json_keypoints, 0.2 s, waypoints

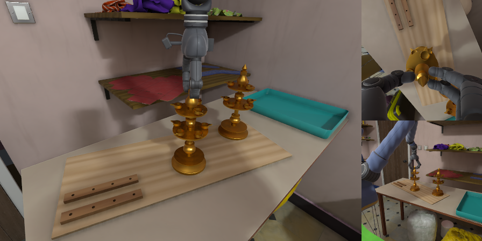R 688 -175 284, 0 0 -100, 86 -50 0, 26, tips 0 -25 159, 15 24 160, -15 24 160. Camera 282 136 478, 73 -48 -49, -55 -84 2
{"arm": {"points": [688.3, -174.7, 404.0, 668.1, -163.1, 284.1, 708.2, -186.5, 284.0], "thumb": [0.0, -25.1, 158.8], "index": [15.2, 23.7, 159.8], "middle": [-15.2, 23.9, 159.7]}}

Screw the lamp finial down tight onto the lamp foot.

{"arm": {"points": [689.1, -175.1, 404.0, 668.4, -163.3, 284.1, 709.5, -186.7, 284.0], "thumb": [0.0, -25.8, 158.8], "index": [15.2, 23.6, 159.9], "middle": [-15.2, 23.6, 159.7]}}
